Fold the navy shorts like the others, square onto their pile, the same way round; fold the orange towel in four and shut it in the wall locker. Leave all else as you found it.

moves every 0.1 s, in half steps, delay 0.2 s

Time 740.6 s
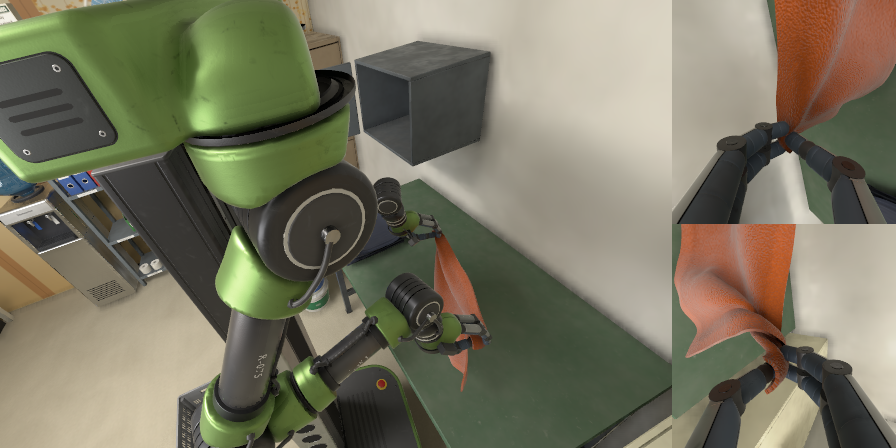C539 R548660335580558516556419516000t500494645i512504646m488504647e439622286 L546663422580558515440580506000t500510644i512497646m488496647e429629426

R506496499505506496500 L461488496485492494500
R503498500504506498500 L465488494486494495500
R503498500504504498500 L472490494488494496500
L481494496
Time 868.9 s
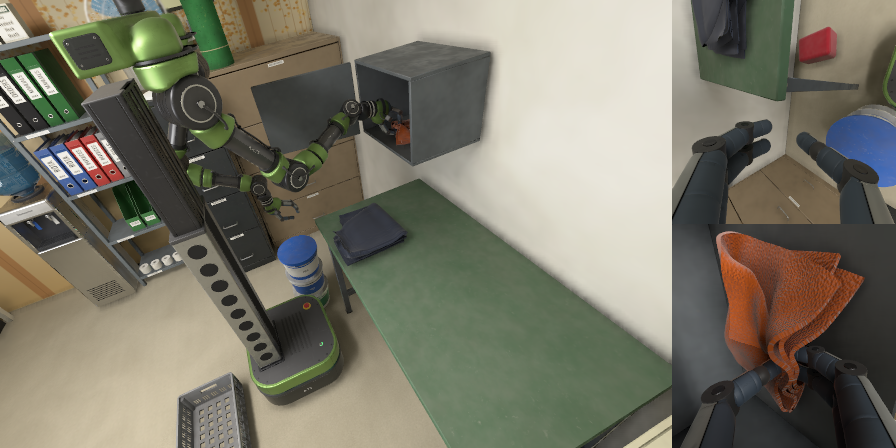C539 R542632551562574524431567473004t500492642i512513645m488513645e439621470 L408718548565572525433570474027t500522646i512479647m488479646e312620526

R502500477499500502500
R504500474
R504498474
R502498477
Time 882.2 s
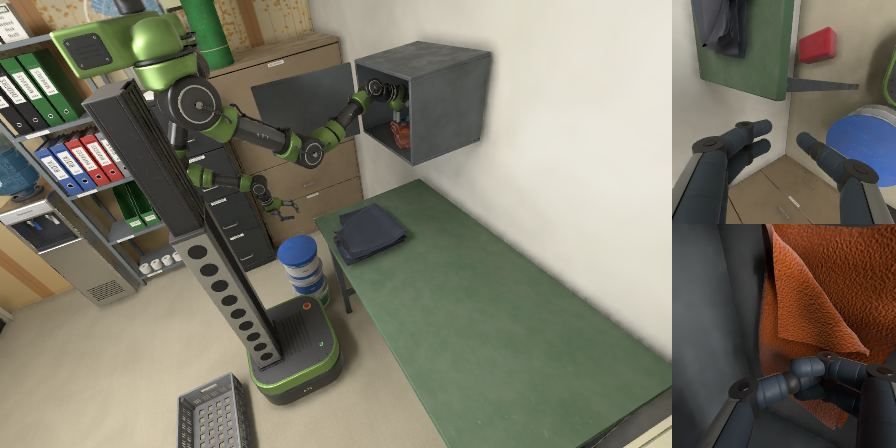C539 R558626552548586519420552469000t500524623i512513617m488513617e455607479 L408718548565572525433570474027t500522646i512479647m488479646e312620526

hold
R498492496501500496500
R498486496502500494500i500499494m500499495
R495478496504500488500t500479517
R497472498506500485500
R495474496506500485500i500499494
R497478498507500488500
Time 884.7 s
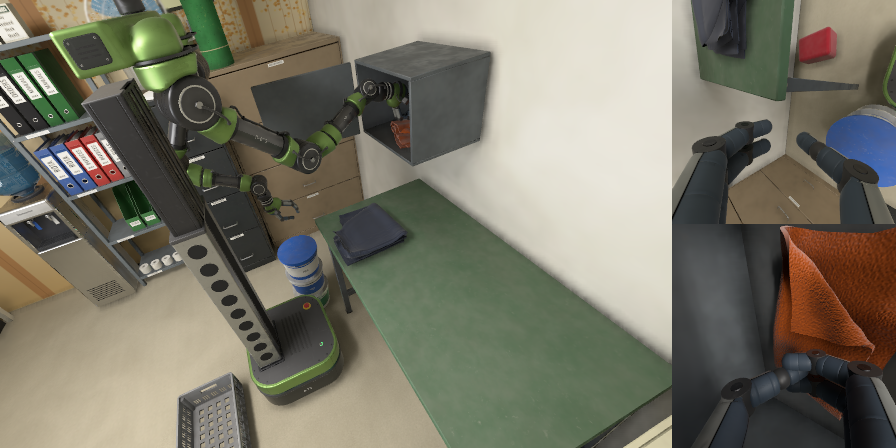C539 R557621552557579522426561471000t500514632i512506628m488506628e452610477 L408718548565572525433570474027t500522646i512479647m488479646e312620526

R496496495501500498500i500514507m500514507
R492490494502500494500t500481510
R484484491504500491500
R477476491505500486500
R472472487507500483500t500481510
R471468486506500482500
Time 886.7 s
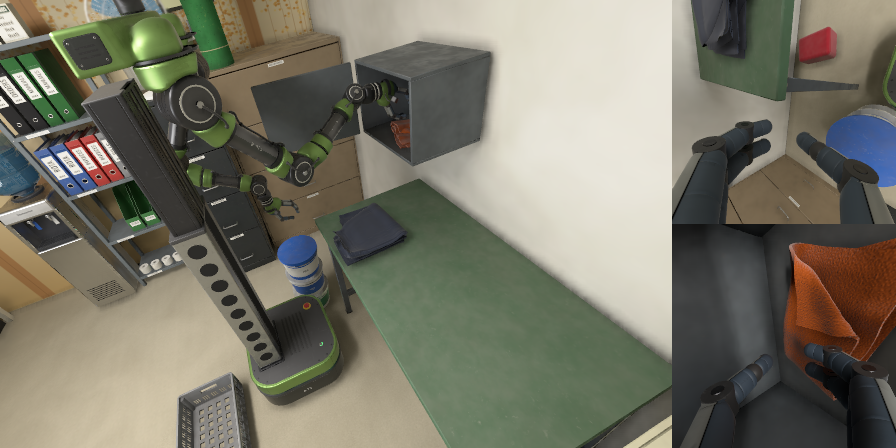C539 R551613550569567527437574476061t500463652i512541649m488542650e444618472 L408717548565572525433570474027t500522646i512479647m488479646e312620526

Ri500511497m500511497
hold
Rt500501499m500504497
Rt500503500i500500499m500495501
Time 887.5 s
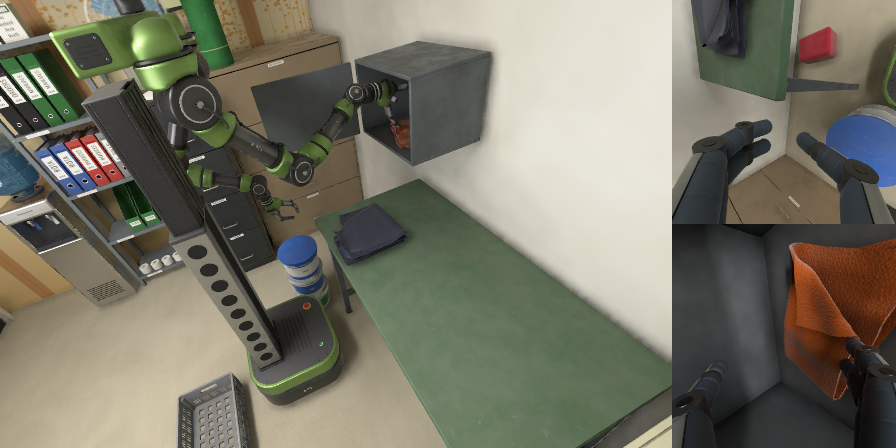C539 R551613550569567527437574476122t500430646i512574646m488564650e444618472 L408718548565572525433570474027t500522646i512479647m488479646e312620526

Rt500511500m500491500
Rt500511499m500493499
Rt500511499m500494499
Rt500508499m500494499
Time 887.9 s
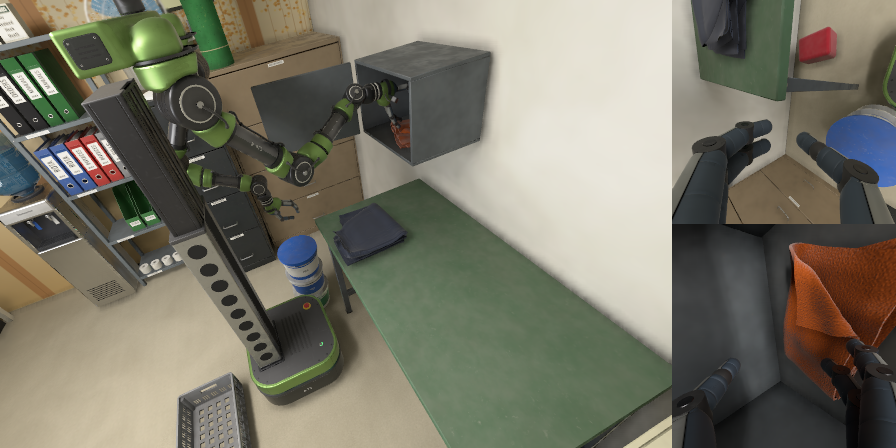C539 R551613550569567527437574476100t500444647i512574647m488548652e444618472 L408718548565572525433570474027t500522646i512479647m488479646e312620526

Rt500505499m500493499
Rm500493498
Rm500494498
Rm500494498
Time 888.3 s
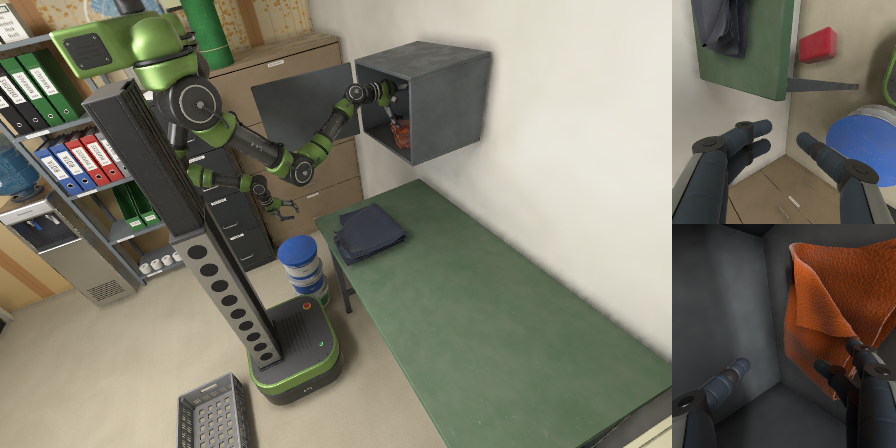C539 R551613550569567527437574476085t500454646i512574647m488539651e444618472 L408718548565572525433570474027t500522646i512479647m488479646e312620526

Rm500494498
R503498500m500494498
R508498503m500496498
R517498507
R526498512499500502500
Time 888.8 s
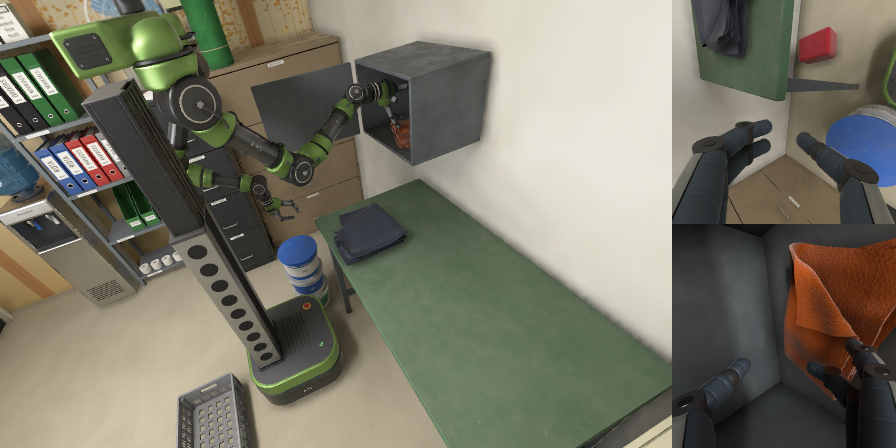C539 R551613550569567527437574476081t500455646i512574647m488531648e444617473 L408717548565572525433570474027t500522646i512479647m488479646e312620526

R534498515
R539498518
R539498518499500502500
R537498517
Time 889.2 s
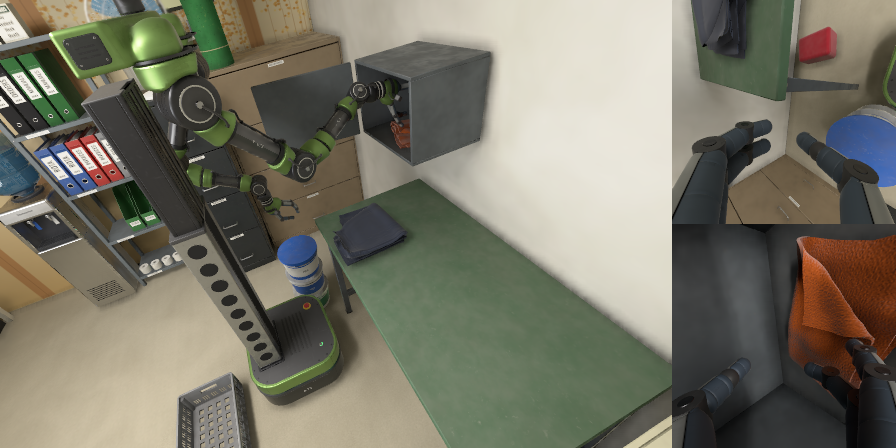C539 R556613552569568526437573475080t500455646i512574647m488529647e448613476 L408718548565572525433570474027t500522646i512479647m488479646e312620526

R533498516499500504500
R529498514
R525498511
R521498508499500502500
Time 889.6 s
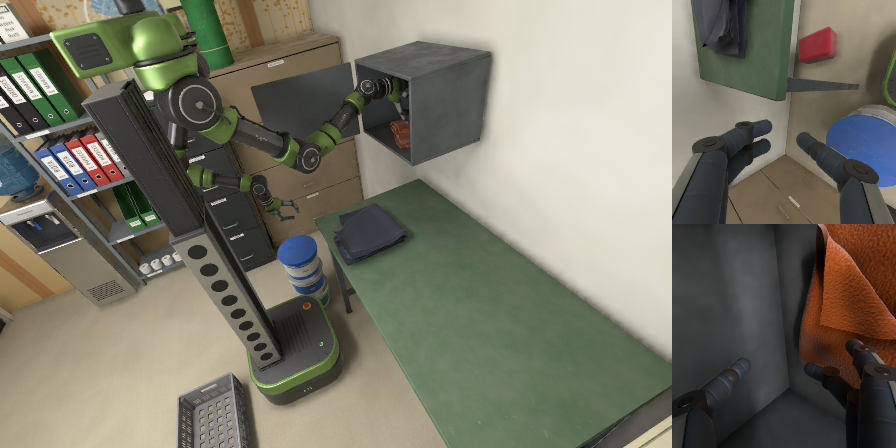C539 R561613555568569526436572475080t500455646i512574647m488529647e452609478 L409718548565572525433570474027t500522646i512479647m488479646e312620526

R516498505499500502500
R512502504
R509508501500500503500
R507520500499500504500
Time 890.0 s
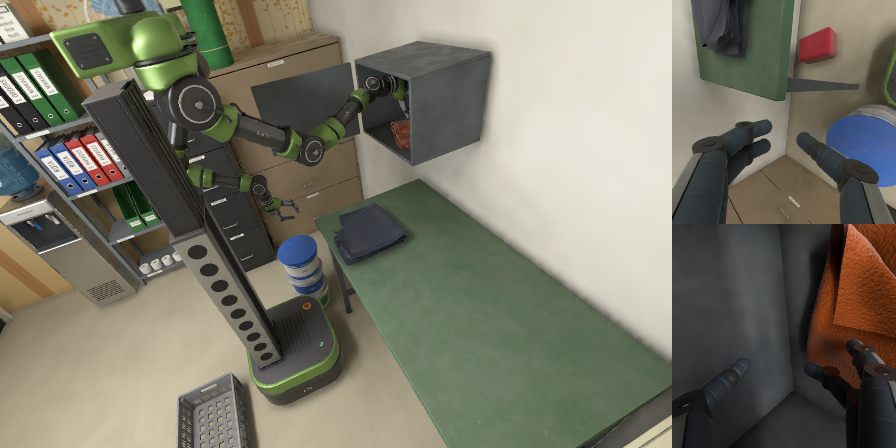C539 R566613558567570525434571475080t500455646i512574647m488529647e456604481 L408718548565572525433570474027t500522646i512479647m488479646e312620526

R506526499
R504528498
R504522495
R501512491
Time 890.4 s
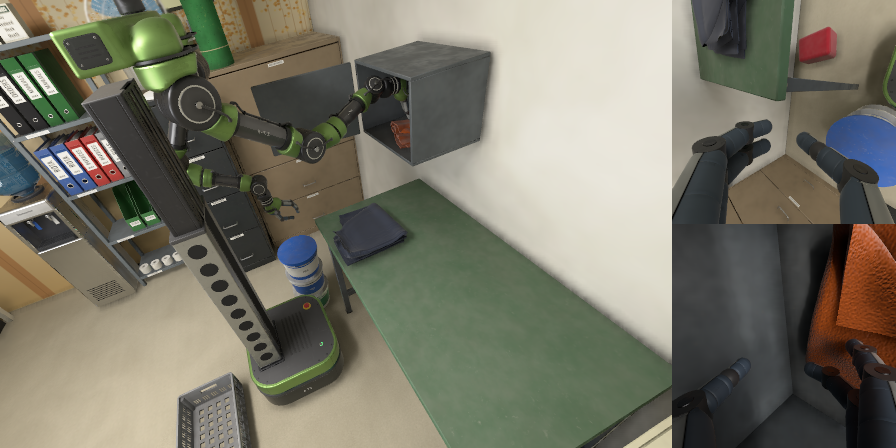C539 R567616558565572525433570474080t500455646i512574647m488529647e457603481 L408718548565572525433570474027t500522646i512479647m488479646e312620526

R503506485
R504502481
R508502476
R506500475
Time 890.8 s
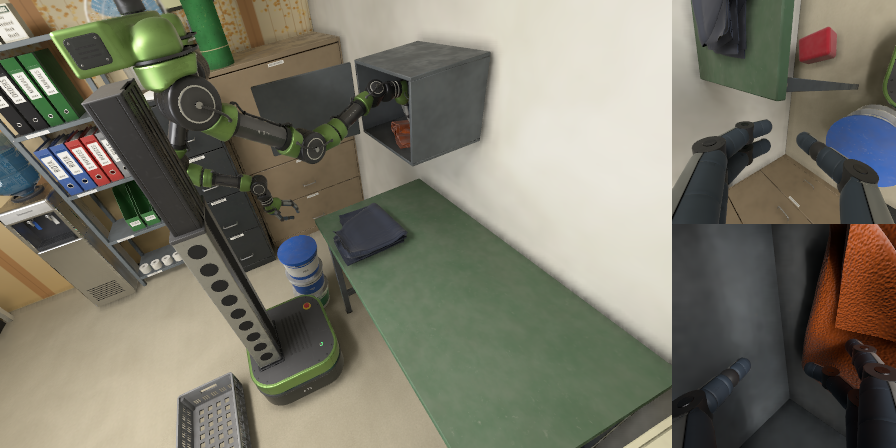C539 R568619557565572525433570474080t500455646i512573647m488529647e457604481 L408718548565572525433570474027t500522646i512479647m488479646e312620526

R506500475
R504498478
R505498484
hold
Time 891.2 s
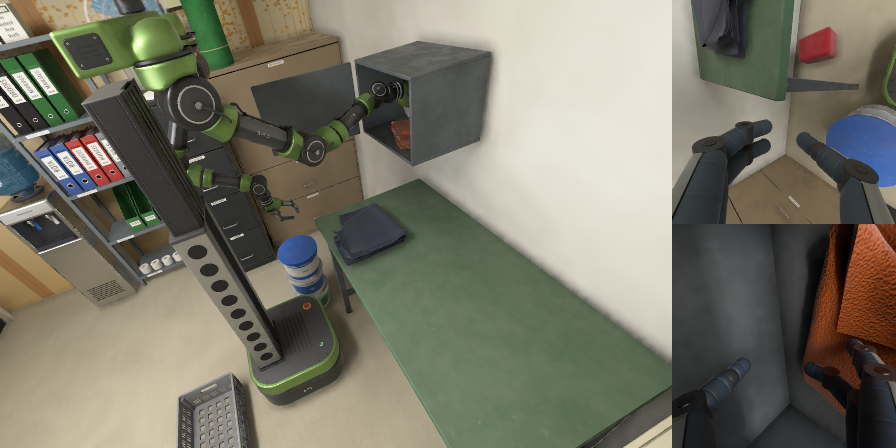C539 R569620554565572525433570474080t500455646i512573647m488529647e457605479 L408718548565572525433570474027t500522646i512479647m488479646e312620526

hold
hold
R499496494
R501498488499500502500
R501498481
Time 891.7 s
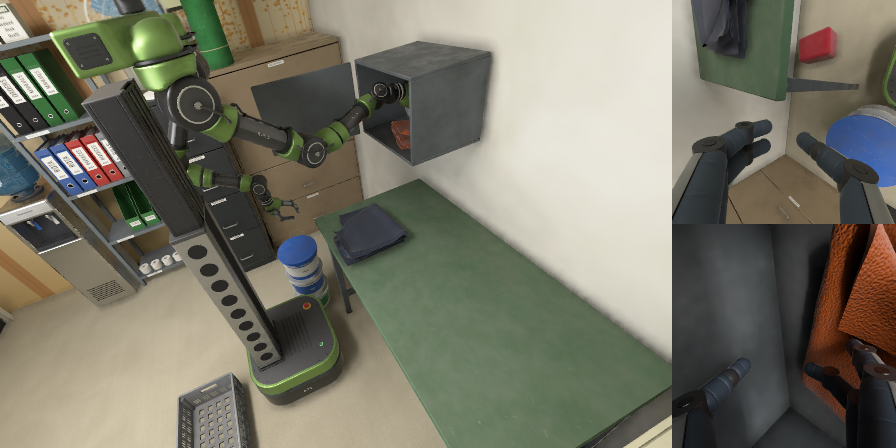C539 R570620552565572525433570474080t500455646i512573647m488529647e457606478 L408717548565572525433570474027t500522646i512479647m488479646e312620526

R502498477498498503500
R502498474
R501498471499500504500
R498500469499500504500
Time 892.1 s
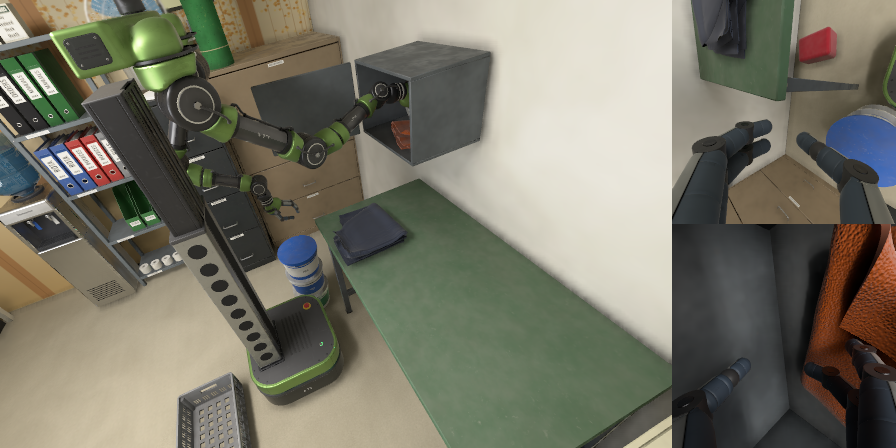C539 R571620550564573524432569474080t500455646i512573647m488529647e458606477 L408718548565572525433570474027t500522646i512479647m488479646e312620526

R496500468499500504500
R494498468499500504500
R494498468499500504500
R491498469
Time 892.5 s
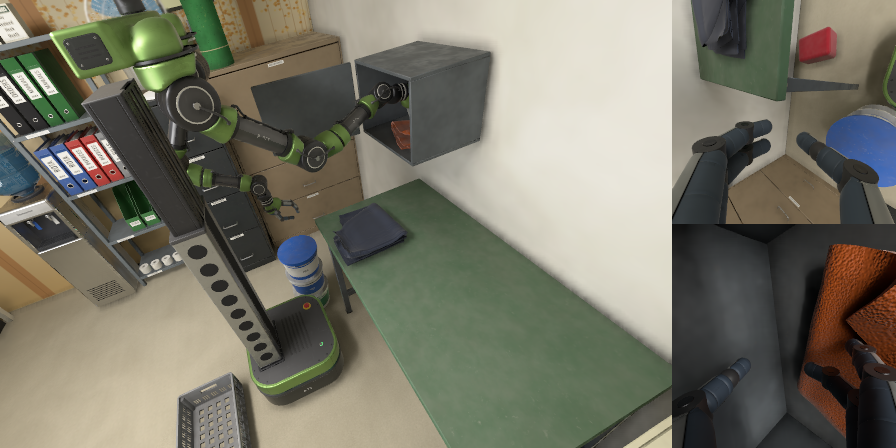C539 R571620545562574524431567473080t500455646i512573647m488529647e457608474 L408718548565572525433570474027t500522646i512479647m488479646e312620526

R490498470498500503500
R491496476
R491496481
R494498488
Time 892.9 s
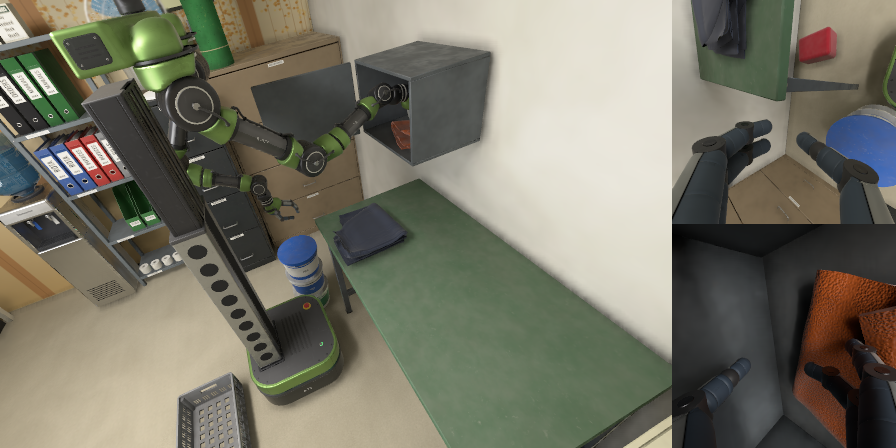C539 R570620540561576524429565472080t500455646i512573647m488529647e456610471 L408718548565572525433570474027t500522646i512479647m488479646e312620526

hold
hold
hold
R495500496500500503500
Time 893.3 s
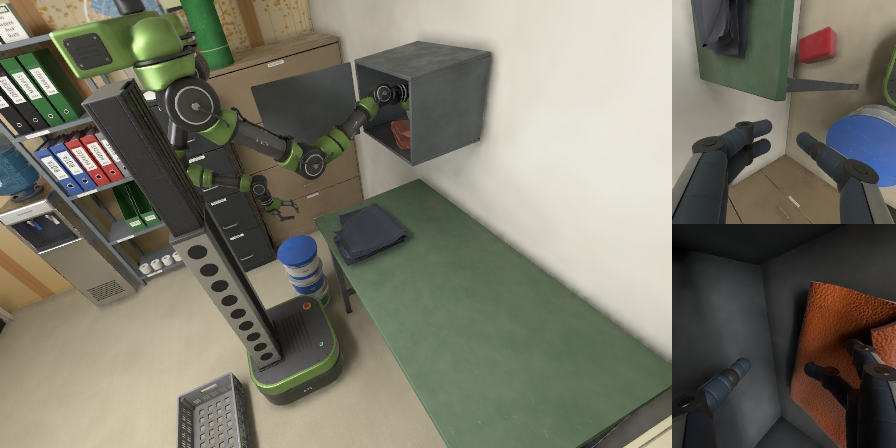C539 R569620538560576523429565472080t500455646i512573647m488529647e456611470 L408717548565572525433570474027t500522646i512479647m488479646e312620526

R492500494
R487500491499500504500
R483500485498500506500
R480498483498500506500
R477500483498500506500
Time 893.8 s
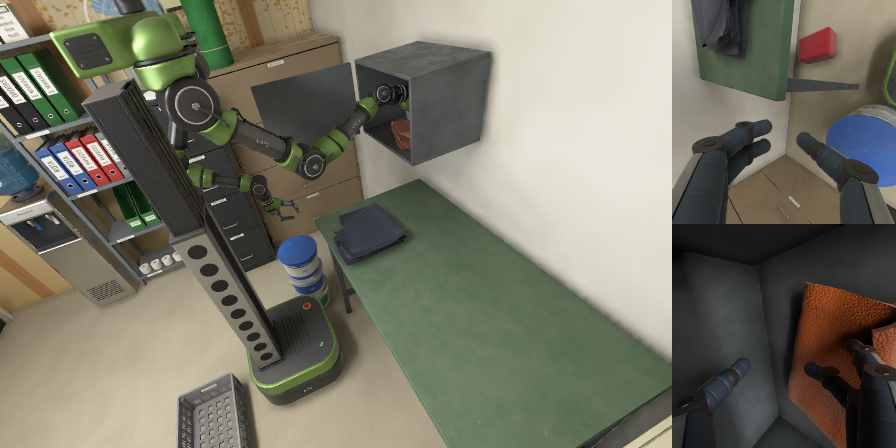C539 R568620537559578523428563472080t500455646i512574647m488529647e455612470 L409718548565572525433570474027t500522646i512479647m488479646e312620526

R475500484498500506500
R475500484497500508500
R473498483
R472498484496500505500
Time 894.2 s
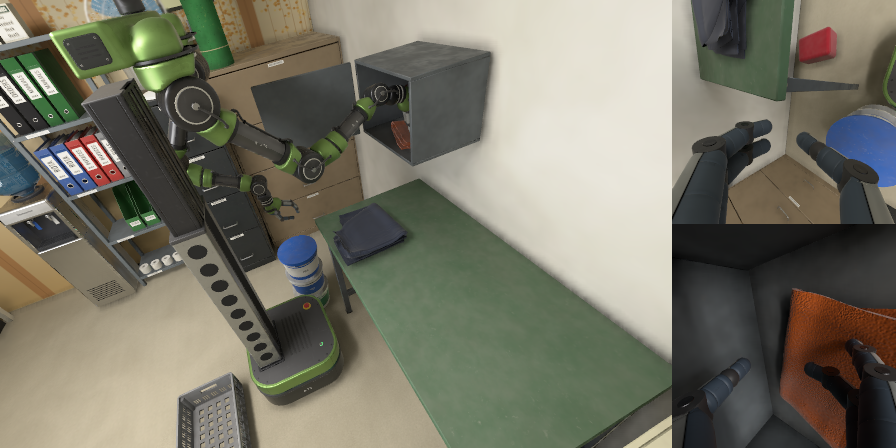C539 R563620535555580522425560471080t500455646i512574647m488529647e454614468 L408717548565572525433570474027t500522646i512479647m488479646e312620526

R472500484496500505500
R471498486498500506500
R472498487498500506500
R474498488
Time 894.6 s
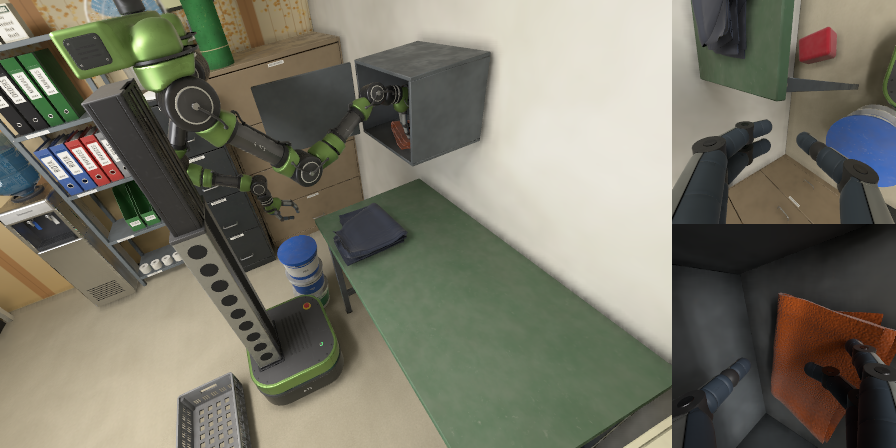C539 R560620532553582520424557470080t500455646i512574647m488529647e452616468 L408717548565572525433570474027t500522646i512479647m488479646e312620526

R478500489498500503500
R484498491
R489498495
hold
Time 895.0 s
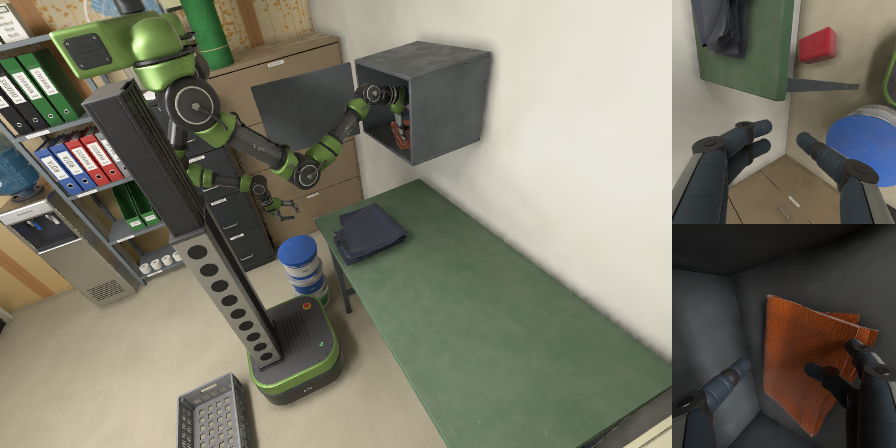C539 R556620531551584520422555469080t500455646i512574647m488529647e450617466 L408717548565572525433570474027t500522646i512479647m488479646e312620526

hold
hold
R498492496502502497500
R497484498505502494500
R494474495507502488500
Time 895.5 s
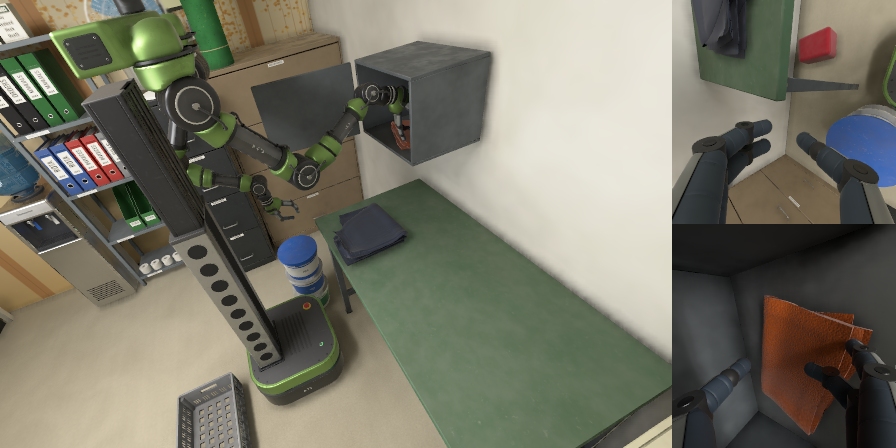C539 R555620530551584520422555470080t500455646i512573647m488529647e449618466 L409718548565572525433570474027t500522646i512479647m488479646e312620526

R489468495507500483500
R483466493509500481500
R478468489507500480500
R465472484507500480500
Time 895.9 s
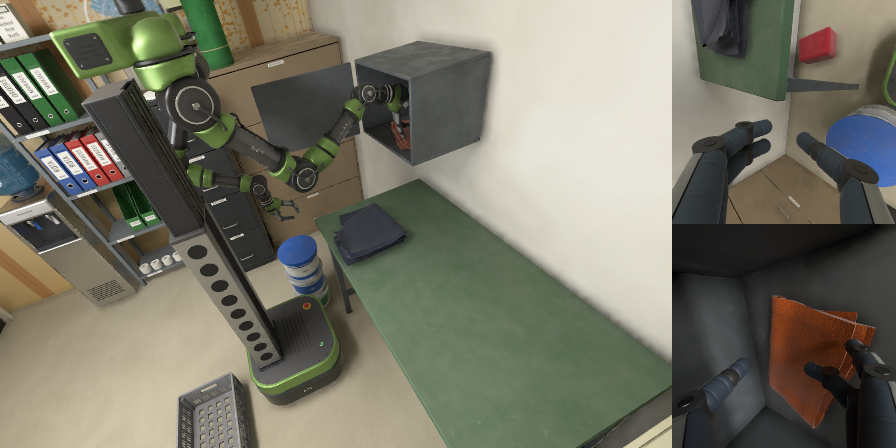C539 R554616530557579522426561472080t500455646i512573647m488529647e448619465 L409718548565572525433570474027t500522646i512479647m488479646e312620526

R454476479507500480500
R436480473509500481500
R425484467507500483500
R419488465505500486500
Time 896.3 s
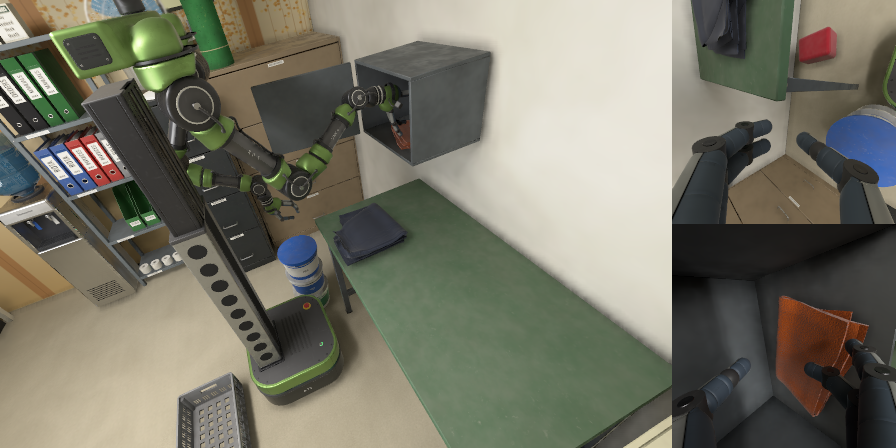C539 R548612528565571525433570475080t500455646i512573647m488529647e442624462 L408718548565572525433570474027t500522646i512479647m488479646e312620526

R419492465503500490500
R422496465501500491500
R425498467502500494500
R426500466502500494500
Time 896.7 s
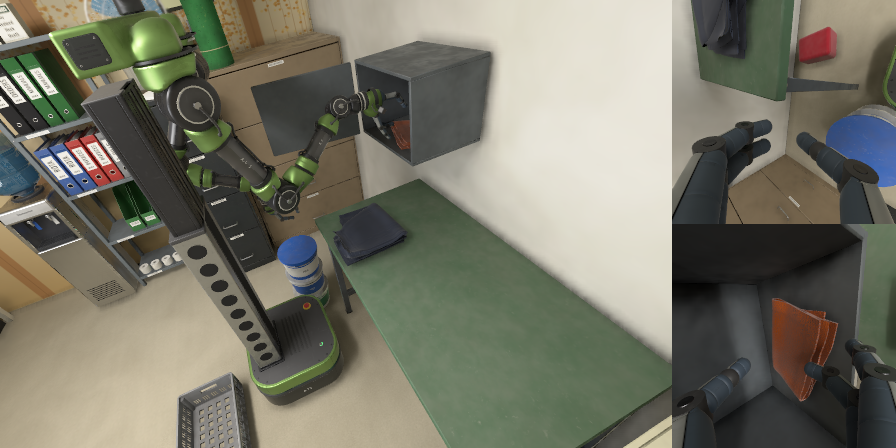C539 R534609522571564528440576477080t500455646i512573647m488529647e428631453 L408717548565572525433570474027t500522646i512479647m488479646e312620526

R426500468
R431500469
R437498471501500498500
R448498477
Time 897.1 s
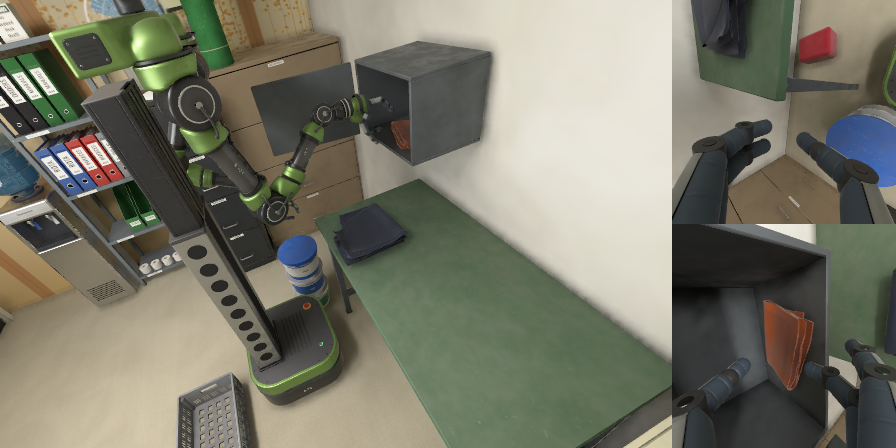C539 R521609516573562528442578478080t500455646i512573647m488529647e418635446 L408717548565572525433570474027t500522646i512479647m488479646e312620526

R461500482
R477500488
hold
hold
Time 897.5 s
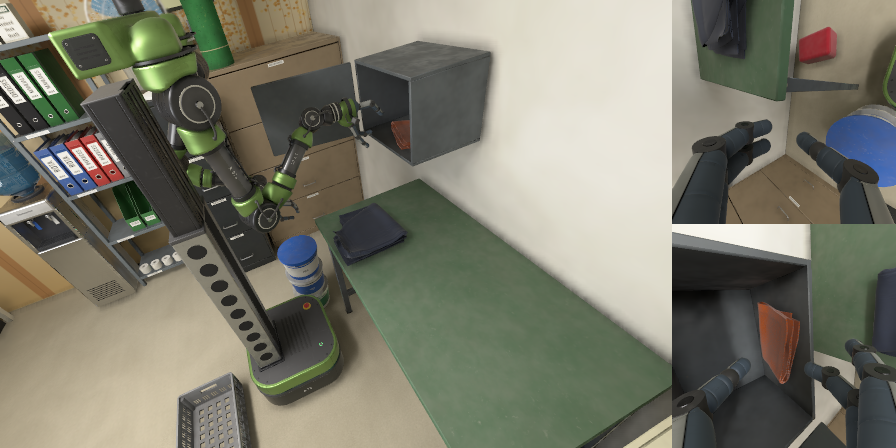C539 R515609513573562528442579478080t500455646i512573647m488529647e414636442 L408717548565572525433570474027t500522646i512479647m488479646e312620526

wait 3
R498500499
hold
hold
R499502494502502501500t500488500i500485500m500527500 L513500509504502498500t500494500i500505500m500504500
R498506486503504502500t500480500i500493499m500533500 L531500522508504496500
R498510476505506504500t500474500i500504499m500536500 L553498539511508491500t500494499i500505500m500504500
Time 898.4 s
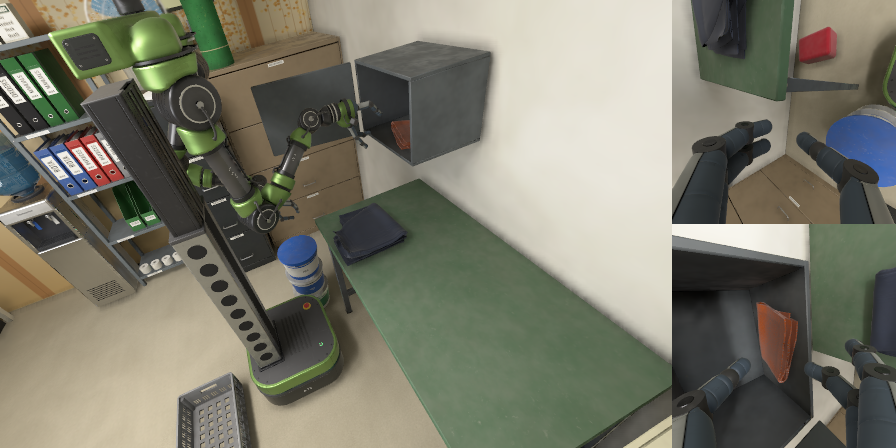C539 R514610513573562528442579478080t500455646i512573647m488529647e413636441 L408717548565572525433570474027t500522646i512479647m488479646e312620526

R498514466505508504500t500484501m500520500 L570496554515510489500t500494500i500505500m500504500
R498516459506510505500t500490499m500513499 L583496563519512487500t500495500i500505500m500504500
R497518453508512506500t500496499m500507499 L591494572521514485500t500495500i500505500m500504500
R497520453508512506500m500504499 L591492572522514484500t500495500i500505500m500504500
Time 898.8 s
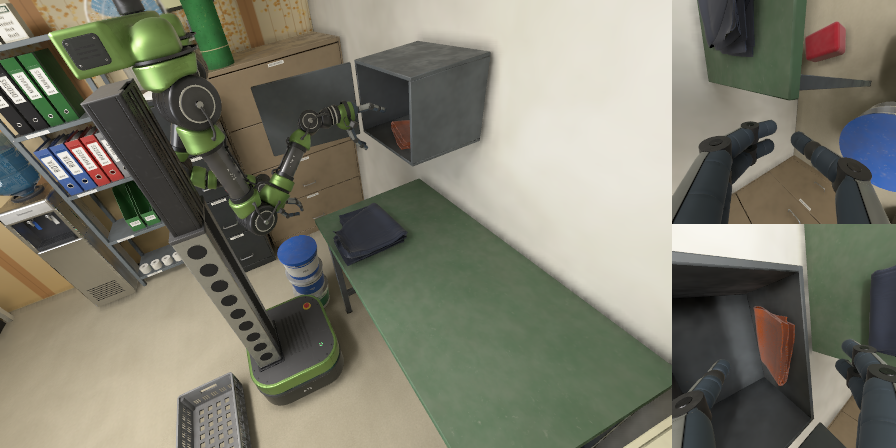C539 R514611510573562528440578481124t500429646i512572647m488567648e411636439 L416717553569568526435574481014t500515645i512484647m488483646e318623521

R497520453508512506500 L587488574522512484500t500495500i500505500m500504500
R497520453508512506500 L579486568522512484500t500495500i500505500m500504500
R498520452508512506500 L572486565519510484500t500496500i500505500m500504500
R498522452508512506500 L561484559517510483500i500504500m500504500
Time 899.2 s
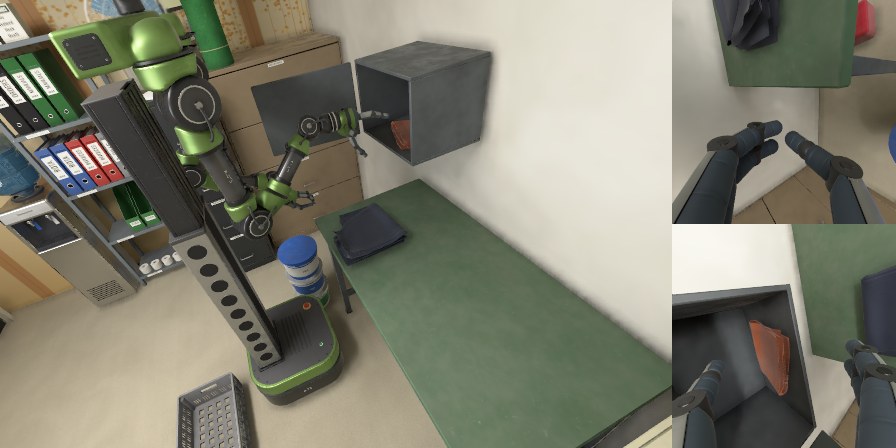C539 R513615502573564526437577489126t500426645i512574647m488574647e408637435 L432716566577558528441581495003t500509646i512490647m488488646e330629519

R497522453508512506500 L553482553515508483500m500505500
R497522453508514506500 L542480548511508481500m500505500
R497522453508514506500 L530480544510508480500t500496498i500504498m500502499
R500522453508514506500 L519476541507508480500t500491495i500508496m500505497
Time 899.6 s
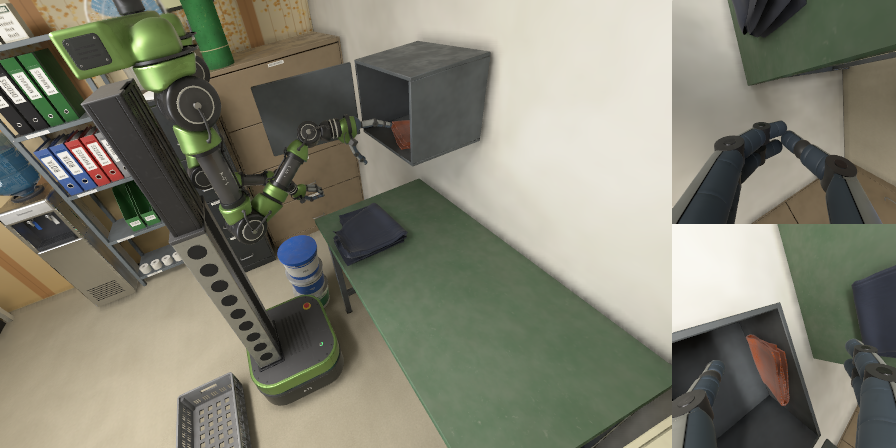C539 R513618494572565524433575497126t500425645i512574647m488574647e404637431 L443713576584547529449586507000t500506646i512494647m488492646e340632520

R500522453508512506500 L513472539505510479500t500485492i500513494m500509495
R500520456508512506500 L510464537503516480500
R500522456508512506500 L506456536501520478500t500494497i500506497m500504498
R500522456508512506500 L506448536499524477500t500500501i500501500m500499501
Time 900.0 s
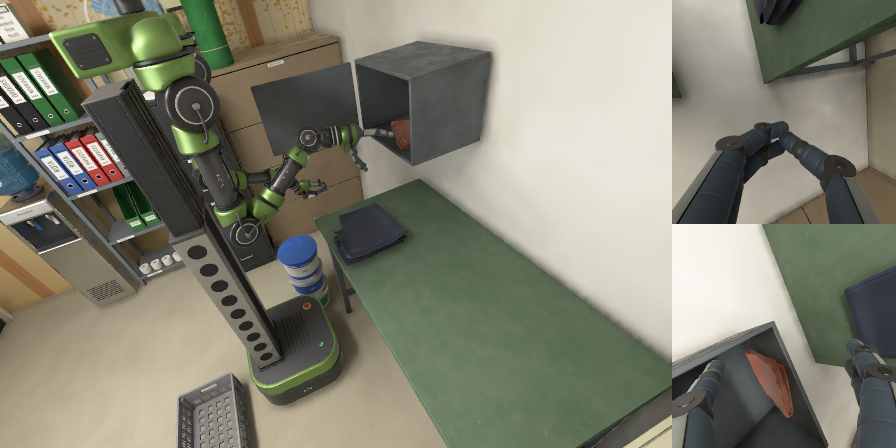C539 R514623486571567522431572507126t500425645i512574647m488574647e399636428 L448709584591534525462591514000t500502644i512497646m488496645e346633519

R503524455508514506500 L506440536499528477500t500501500
R503524455506514505500 L504434535497532478500m500499500
R503524455506514505500 L504428532495534479500i500501499
R502524457506512505500 L502424531495536479500i500502499
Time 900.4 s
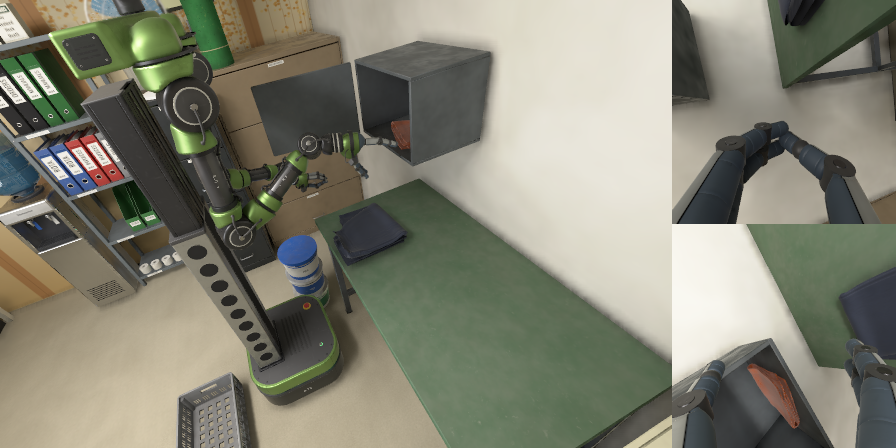C539 R514627478570568520429569516126t500425645i512574647m488574647e396636427 L450700590597523512476595518000t500504645i512496647m488494646e353635519

R504524458508512506500 L500422527494536481500m500501500
R504524458508512506500 L497424525493534482500
R505524456509514504500 L496424522493530485500
R503524455509514504500 L496424519497528488500
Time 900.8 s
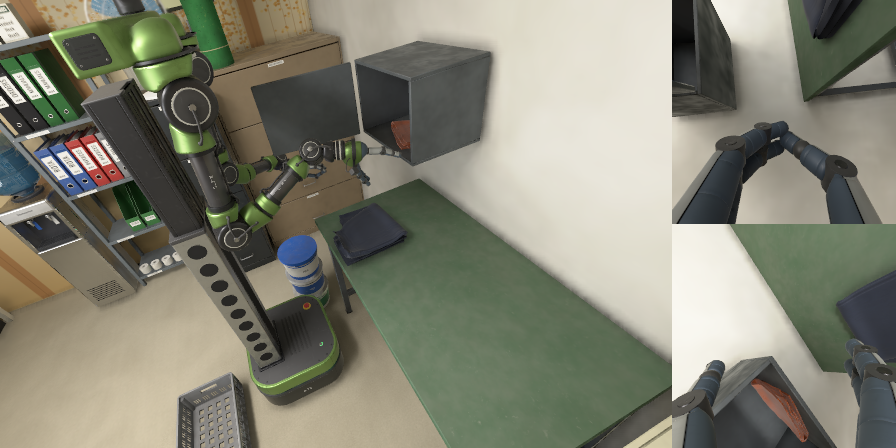C539 R515631472570570518428566523126t500425645i512574647m488574647e394636426 L450689595599513494489598518000t500504644i512496646m488494646e359636523

R505526456509514504500 L495424514499526487500
R505526456508514506500 L492422511502524487500
R505526456506514505500 L489420509508522486500
R505526456506514505500 L485418507512520484500
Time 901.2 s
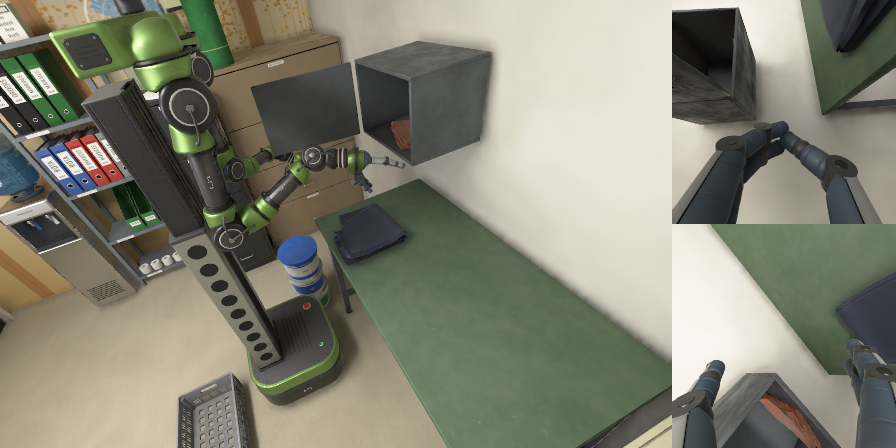C539 R516636464569571516429562533126t500425645i512574647m488574647e391636426 L450674598597503475501599517000t500504644i512496646m488495646e363637532

R505526456506512505500 L484416505516520485500
R505526456508512506500 L480414503520518483500
R506526458508514506500 L479410502523518482500
R506526458509514504500 L476408499525516479500
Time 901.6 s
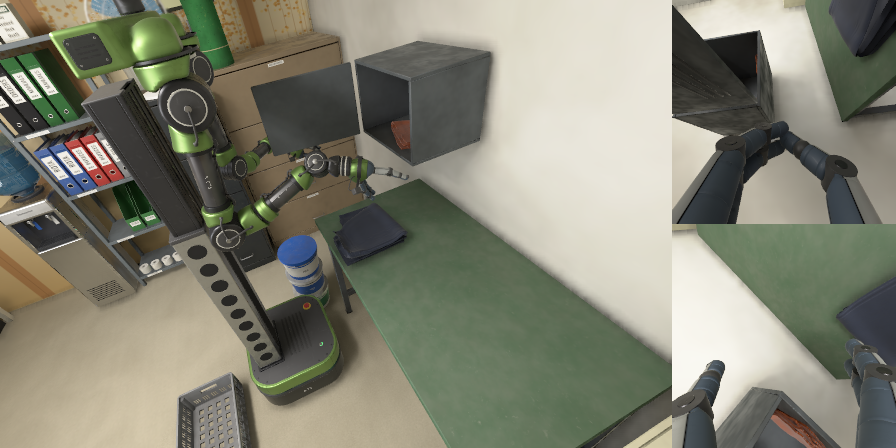C539 R517640458568572514430559540126t500425645i512574647m488574647e390635426 L448662599594498465510597522000t500504644i512496646m488495646e364637534

R508526459508514503500 L474406498528516478500
R507526460508512503500 L474410496528514478500
R506524465505512504500 L475416494527510480500
R504518471505510504500 L479432492522508484500
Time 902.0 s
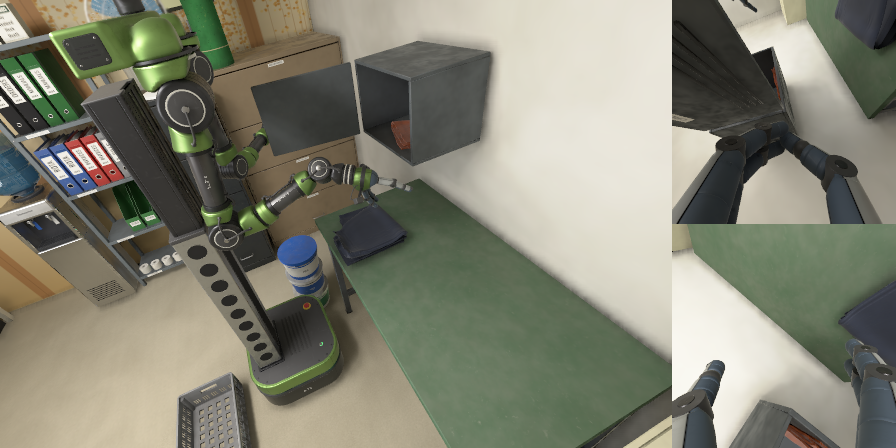C539 R519645451567573512431554548126t500425645i512574647m488574647e390635427 L444647599589494456523591534000t500504644i512496646m488495646e365637536

R504514478503508502500 L482448494517506487500
L489468495509504491500t500498500
L492484497
L497494498
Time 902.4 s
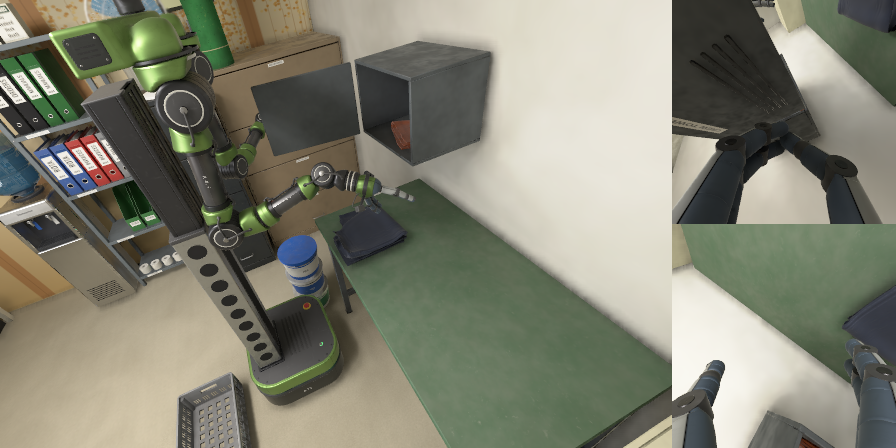C539 R520648446566574511433551554126t500425645i512574647m488574647e390635428 L441635598586492450533583545000t500504644i512496646m488495646e365637536

hold
hold
Lt500499499
L497498498
L495498496
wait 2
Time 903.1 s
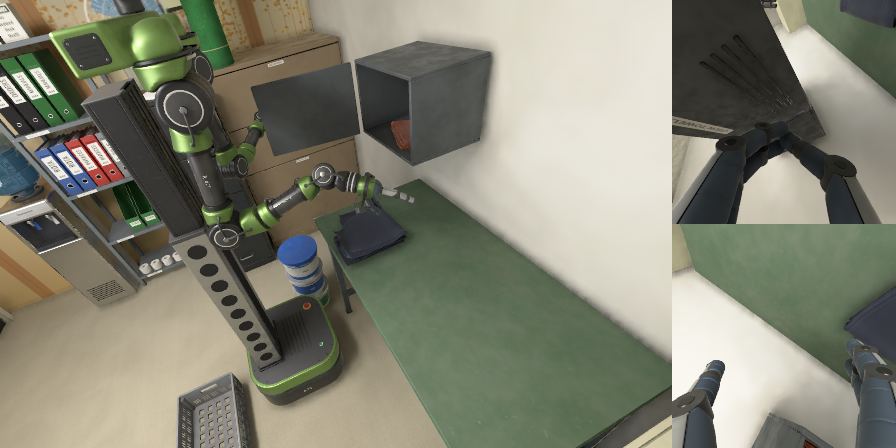C539 R520649445566574510434551555126t500425645i512574647m488574647e390635428 L440633598586491449535582545000t500504645i512496646m488494646e365637536

hold
L505496494
L514496488501502498500
L524494481
L533492475500504497500
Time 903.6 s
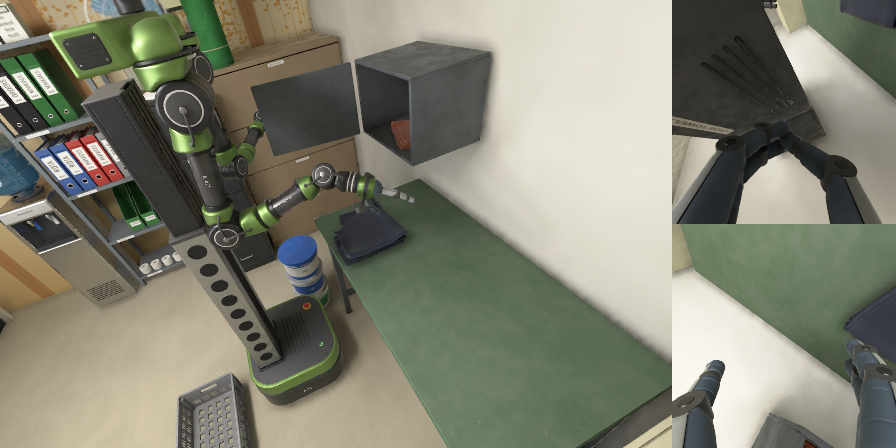C539 R520649445566574510434551555126t500425645i512574647m488574647e390635428 L440633598586491449535582545000t500504645i512496646m488494646e365637535

L538492468498504499500
L542490464498504499500
L540492460
L538492458
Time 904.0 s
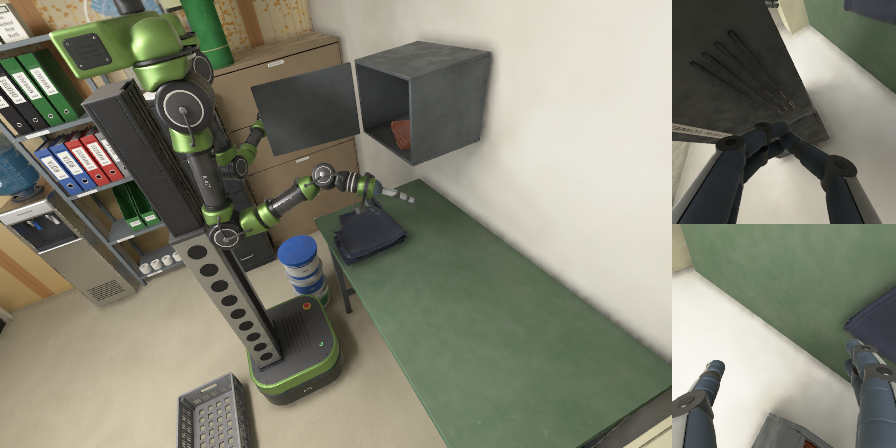C539 R520649445566574510434551555126t500425645i512574647m488574647e390635428 L445632594584490447537581545000t500504645i512496646m488494646e365637535

L535494456
L531494454t500498499
L528494451
L524496451
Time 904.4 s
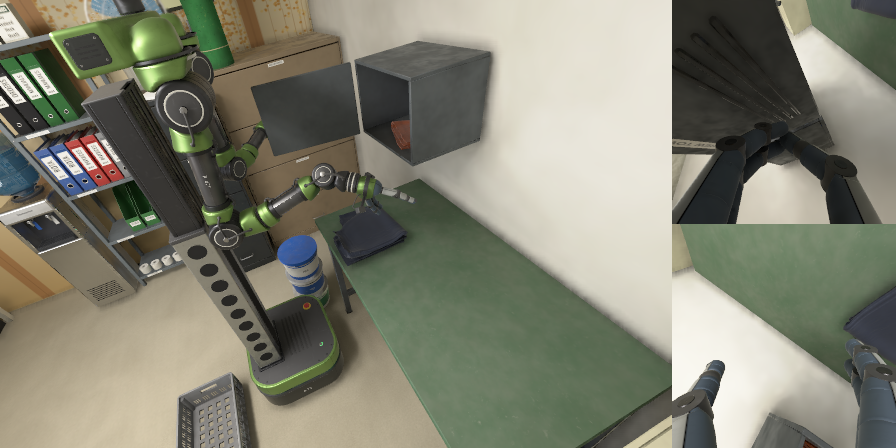C539 R520649445566574510434551555126t500425645i512574647m488574647e390635428 L452631587584490447538582544000t500504645i512496646m488494646e363637532

L518498449497500500500
L515498446496498502500
L510498443494494505500
R497498498 L509498440494490508500
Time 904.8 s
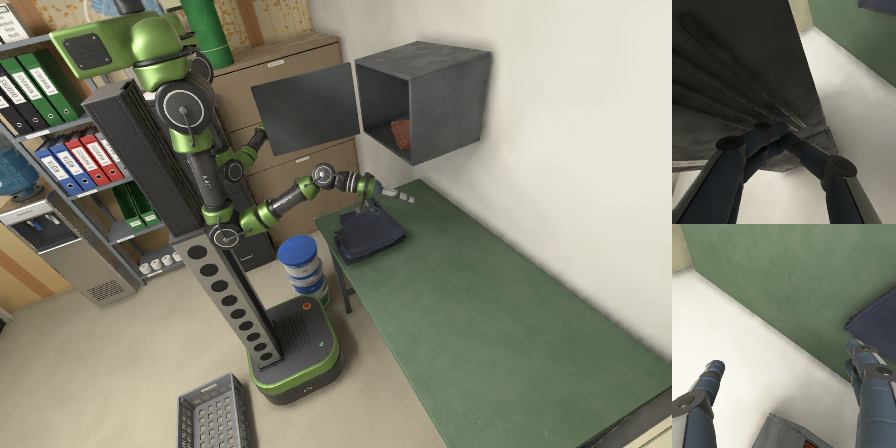C539 R520649445566574510434551555126t500425645i512574647m488574647e390635428 L457630579584490447538582544000t500504644i512496646m488494646e361636528

L511498441493488510500
L513498442492488511500
L516498445492490511500
L520498445491490509500
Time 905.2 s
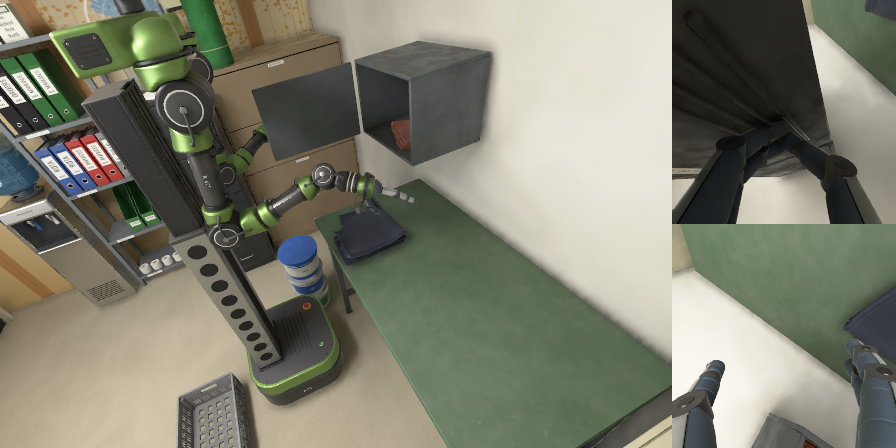C539 R520649445566574510434551555126t500425645i512574647m488574647e390635428 L459630570587492451532585542000t500504644i512496646m488494646e355635521

L522498447491488509500
L522498447491488509500
L520498445490488510500
L520498445490488510500
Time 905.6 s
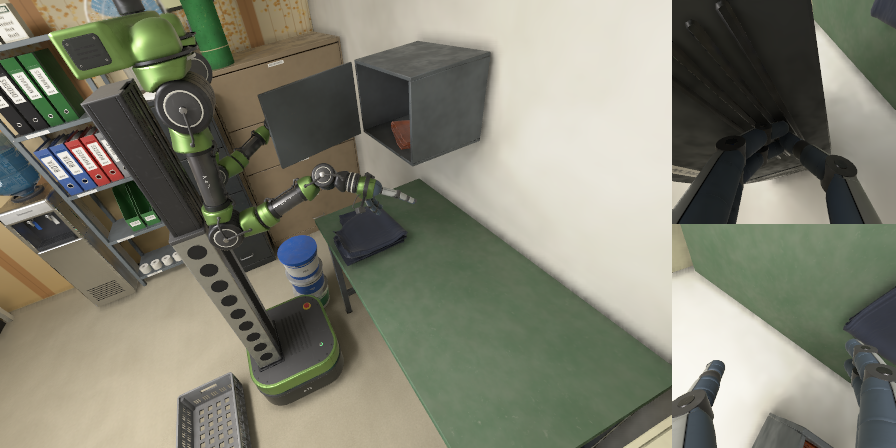C539 R520649445566574510434551555126t500425645i512574647m488574647e390635428 L463630561590495457524588540000t500504644i512496646m488494646e348634518

L520500445492488511500
L520498445492488511500
L519498444492488511500
L519498444491488509500
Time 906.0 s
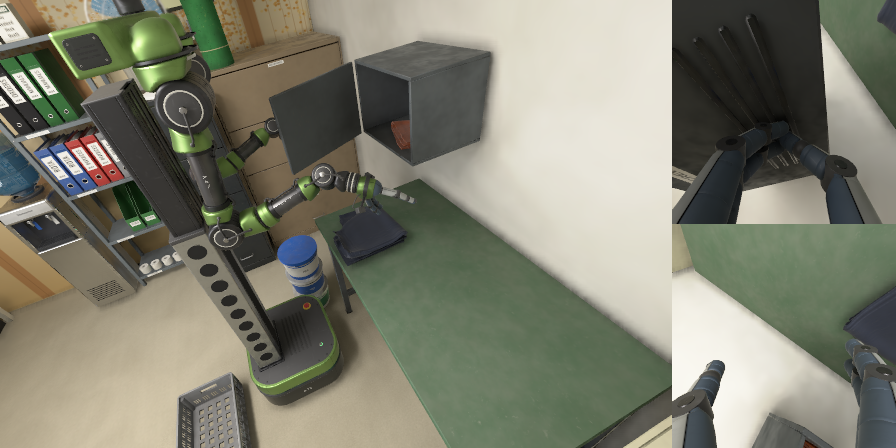C539 R520649445566574510434551555126t500425645i512574647m488574647e390635428 L467630551594499465515592536000t500504644i512496646m488494646e340632521

L520498445491488509500
L520498445491488509500
L522496447491486509500t500499500
L523498448491486509500
